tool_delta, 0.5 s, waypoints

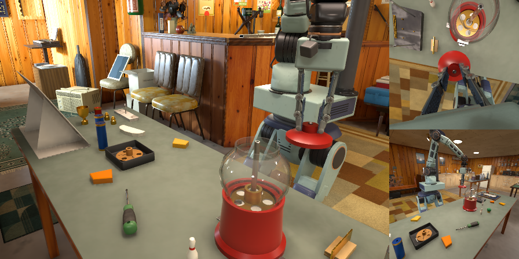R 264 220 623, 0 100 0, -91 0 41, 32. Base. Camera 486, 0 36 93, 100 0 0

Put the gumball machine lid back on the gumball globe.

R569557450499500501468 B499500500
